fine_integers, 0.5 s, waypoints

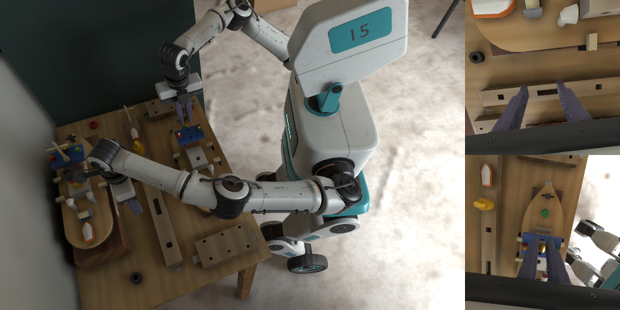R 476 -74 195, 0 0 -100, -94 -35 0, 15. L 623 190 137, -1 0 -100, 38 -92 0, 56. Base. Camera 346 599 1011, -2 -54 -84, -100 4 0
47625,-7393,19527,25772,-17964,35,1475,62348,18976,13697,30780,6129,-114,5629,0,0,0

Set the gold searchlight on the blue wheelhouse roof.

47570,-6980,18226,25730,-17948,-82,0,62348,18979,13695,30778,6130,-113,5629,-8,-3,-2
